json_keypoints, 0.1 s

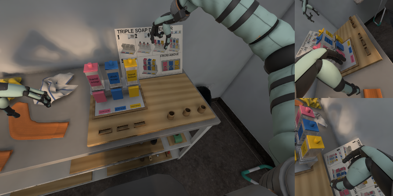R 573 -182 1153, 1 2 -100, 83 56 2, 33, tips 13 8 104, 13 71 106, 6 37 62. L 419 263 1060, 1 0 -100, -34 94 -1, 67, tips 12 1 104, 20 -79 105, 6 -79 106. Base. Head -14 43. Camera 138 -20 1366, 62 -18 -77, -24 -97 3
{"right": {"points": [571.8, -184.0, 1272.7, 550.6, -196.6, 1152.3, 595.0, -166.8, 1153.2], "thumb": [12.6, 7.7, 104.3], "index": [13.0, 70.7, 105.6], "middle": [5.5, 36.8, 62.2]}, "left": {"points": [418.8, 263.6, 1179.9, 404.5, 303.9, 1059.7, 434.2, 222.4, 1060.1], "thumb": [12.5, 0.6, 104.4], "index": [20.1, -78.6, 105.4], "middle": [5.8, -79.0, 105.7]}, "base": [0.0, 0.0, 0.000], "head": [-0.244, 0.749]}

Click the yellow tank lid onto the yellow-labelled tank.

{"right": {"points": [572.2, -215.3, 1279.2, 550.7, -228.4, 1158.9, 595.2, -198.7, 1159.6], "thumb": [12.7, 8.1, 104.2], "index": [13.0, 71.0, 105.6], "middle": [5.5, 36.9, 61.9]}, "left": {"points": [418.8, 263.6, 1179.8, 404.6, 304.0, 1059.6, 434.3, 222.5, 1060.0], "thumb": [12.6, 1.3, 104.3], "index": [20.2, -78.5, 105.4], "middle": [5.8, -79.7, 105.7]}, "head": [-0.244, 0.751]}
